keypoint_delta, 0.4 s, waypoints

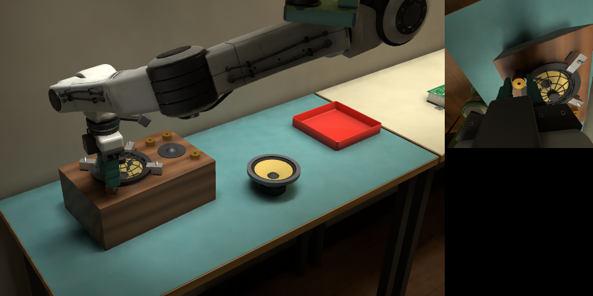R -248 691 1027, 0 100 0, -50 0 87, 32. Base. Camera 1650, 0 51 86, 100 0 0

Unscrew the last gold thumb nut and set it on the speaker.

R500501500454501497547501502 B500500500
